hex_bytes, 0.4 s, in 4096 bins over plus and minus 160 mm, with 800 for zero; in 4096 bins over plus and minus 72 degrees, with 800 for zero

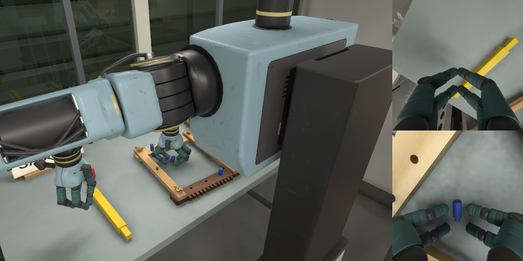R -85 644 861, 0 100 0, 98 0 -19, 25, tips 19 -21 110, 19 20 109, -19 21 109, -19 -20 109. L -292 534 546, 0 100 1, 17 -1 98, 0, tips 19 6 131, 19 -7 131, -19 -7 130, -19 6 130. Base. Camera 641, 0 50 86, 100 -1 0

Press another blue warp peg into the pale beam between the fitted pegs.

7F880B8077FB7FE7FFD6C8008427FC8007BF7FD8007C07FE80083F7FF800800800800800800FFF800800800800800800800800800800800800800800800
